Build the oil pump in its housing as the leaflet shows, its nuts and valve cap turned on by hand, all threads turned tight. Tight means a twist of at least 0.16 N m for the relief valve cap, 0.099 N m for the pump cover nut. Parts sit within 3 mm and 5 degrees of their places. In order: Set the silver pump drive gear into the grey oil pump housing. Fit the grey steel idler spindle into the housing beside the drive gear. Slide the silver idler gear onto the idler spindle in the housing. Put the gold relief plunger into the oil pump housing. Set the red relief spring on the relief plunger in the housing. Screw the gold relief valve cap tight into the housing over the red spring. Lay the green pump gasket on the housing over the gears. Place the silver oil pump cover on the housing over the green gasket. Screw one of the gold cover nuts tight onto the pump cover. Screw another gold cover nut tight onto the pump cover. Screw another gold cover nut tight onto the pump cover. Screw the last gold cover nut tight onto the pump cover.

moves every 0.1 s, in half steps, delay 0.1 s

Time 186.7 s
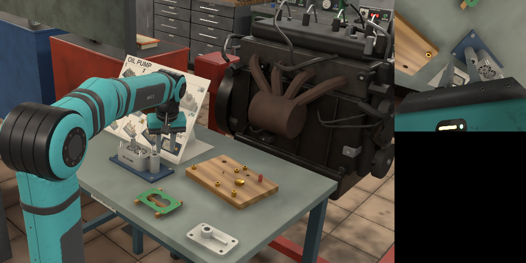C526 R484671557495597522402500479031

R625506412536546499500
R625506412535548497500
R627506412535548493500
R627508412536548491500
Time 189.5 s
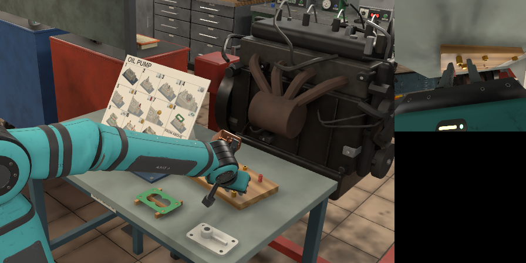C526 R535683525528574561409500542028

hold
hold
hold
R498484500
R495470503
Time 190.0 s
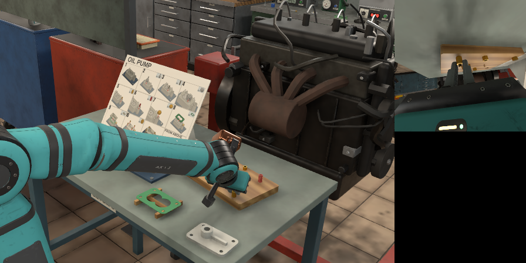C526 R535683525528574561409500542013

R476458514
R453456529
R420458548
R395464565502498500500
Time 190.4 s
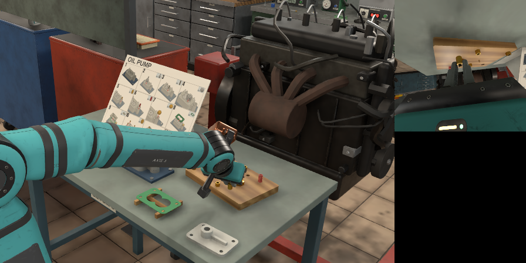C526 R530677528528574561409500542013

R377470576
R371474579
R368474581
R368474581502496500500
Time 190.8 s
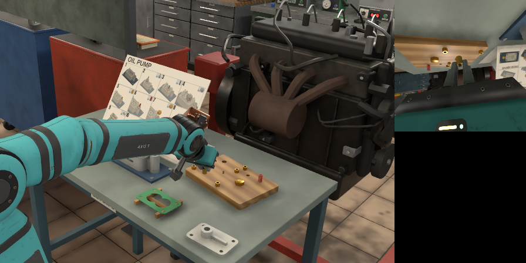C526 R511672540528574561409500542013

R368474581
R368476581
R373480576502496502500
R386486570
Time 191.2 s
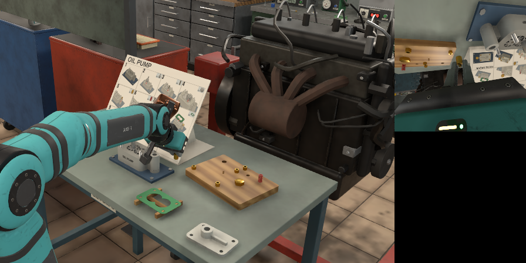C526 R489668554528574561409501541013

R415498552
R444510534
R471512516
hold
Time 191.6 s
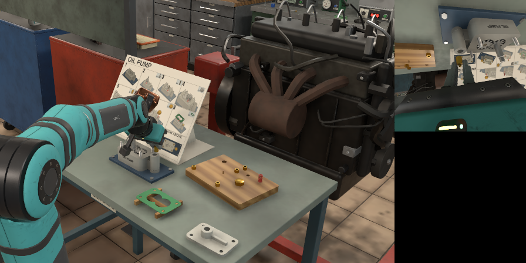C526 R475668563527574562408500540013

hold
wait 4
R500502498
R500508498
R501512496
